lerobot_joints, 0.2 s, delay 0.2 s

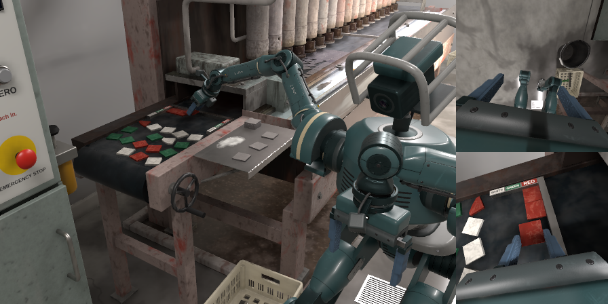R joints 43 136 -96 68 -40 31 -3, -24 -874 839, 14 -63 -76, -98 -22 0, 47. L joints 129 36 -100 102 -57 97 -115, 395 132 930, 0 0 -100, 0 -100 0, 110. Torso joints 153. Base. Camera 955 395 1433, -61 -66 -44, -73 68 -2
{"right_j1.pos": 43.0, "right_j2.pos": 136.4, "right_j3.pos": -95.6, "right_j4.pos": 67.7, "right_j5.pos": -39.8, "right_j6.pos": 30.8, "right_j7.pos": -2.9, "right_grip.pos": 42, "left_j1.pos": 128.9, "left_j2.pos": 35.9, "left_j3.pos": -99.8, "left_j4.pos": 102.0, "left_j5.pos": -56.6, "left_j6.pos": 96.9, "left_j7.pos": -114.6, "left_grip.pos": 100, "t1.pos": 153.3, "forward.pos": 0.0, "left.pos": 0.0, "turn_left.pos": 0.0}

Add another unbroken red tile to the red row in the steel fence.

{"right_j1.pos": 44.3, "right_j2.pos": 134.4, "right_j3.pos": -96.5, "right_j4.pos": 65.4, "right_j5.pos": -39.8, "right_j6.pos": 30.8, "right_j7.pos": -3.5, "right_grip.pos": 38, "left_j1.pos": 129.0, "left_j2.pos": 35.8, "left_j3.pos": -99.8, "left_j4.pos": 101.9, "left_j5.pos": -56.6, "left_j6.pos": 96.9, "left_j7.pos": -114.5, "left_grip.pos": 100, "t1.pos": 153.3, "forward.pos": 0.0, "left.pos": 0.0, "turn_left.pos": 0.0}
